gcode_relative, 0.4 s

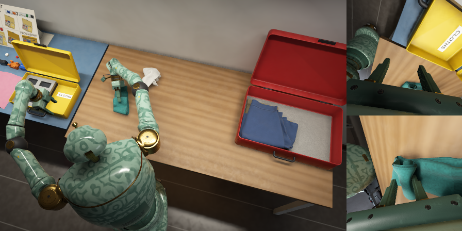R 552 -253 49, -65 31 -69, 62 -30 -72, 34. L 635 103 170, -15 -22 -96, 82 -57 0, 66. Base. Camera -325 -123 1457, 38 -22 -90, -54 -84 -2

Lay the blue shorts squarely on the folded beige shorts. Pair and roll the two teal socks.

T1 G91 G1 X6.9 Y-0.4 Z24.3 A-5.0 B-10.3 C0.4 S55.1
